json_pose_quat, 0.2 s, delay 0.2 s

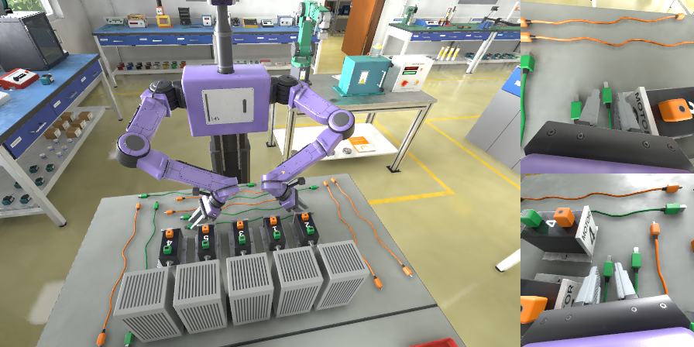R 423 -182 24, 17 -70 -70, -97 -23 0, 29. L 429 271 24, 19 69 -70, 96 -27 0, 29. Base. Camera 1016 -43 787, -73 15 -66, 18 98 2
{"right": {"position": [0.423, -0.182, 0.024], "rotation": [0.240, 0.724, -0.570, 0.305], "gripper": 0.029}, "left": {"position": [0.429, 0.271, 0.024], "rotation": [0.236, -0.733, -0.558, -0.308], "gripper": 0.029}, "base": [0.000, 0.000, 0.000]}

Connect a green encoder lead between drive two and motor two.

{"right": {"position": [0.424, -0.188, 0.019], "rotation": [0.252, 0.718, -0.565, 0.319]}, "left": {"position": [0.430, 0.277, 0.019], "rotation": [0.245, -0.727, -0.553, -0.323]}, "base": [0.000, 0.000, 0.001]}
